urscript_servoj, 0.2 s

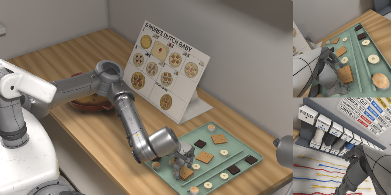R joints 64 71 -38 81 -115 80 -145, 714 -410 237, 0 0 -100, 97 -26 0, 104, tips 9 -10 133, 25 112 135, 7 113 135, -11 113 131. L joints 75 35 -89 117 44 -98 127, 598 45 22, 0 0 -100, -89 -46 0, 36, tips 13 -15 134, 16 -87 135, 7 -47 80, -11 -43 71. Torso joints 686. Base. Camera -81 -942 1163, 39 72 -57, 87 -48 -1
servoj([1.1157, 1.2435, -0.6699, 1.4209, -2.0139, 1.3989, -2.5248]) # right
rq_move(0) # right
set_thumb([0.009, -0.010, 0.133]) # right
set_index([0.025, 0.112, 0.135]) # right
set_middle([0.007, 0.113, 0.135]) # right
set_ring([-0.011, 0.113, 0.131]) # right
servoj([1.3164, 0.6139, -1.5556, 2.0395, 0.7620, -1.7188, 2.2227]) # left
rq_move(167) # left
set_thumb([0.013, -0.015, 0.134]) # left
set_index([0.016, -0.087, 0.135]) # left
set_middle([0.007, -0.047, 0.080]) # left
set_ring([-0.011, -0.043, 0.071]) # left
set_torso([0.686])
set_base([0.000, 0.000, 0.0000])

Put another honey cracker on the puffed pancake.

servoj([1.3169, 0.6148, -1.5550, 2.0399, 0.7625, -1.7189, 2.2228]) # left
rq_move(178) # left
set_thumb([0.013, -0.018, 0.134]) # left
set_index([0.016, -0.082, 0.135]) # left
set_base([0.000, 0.000, 0.0003])
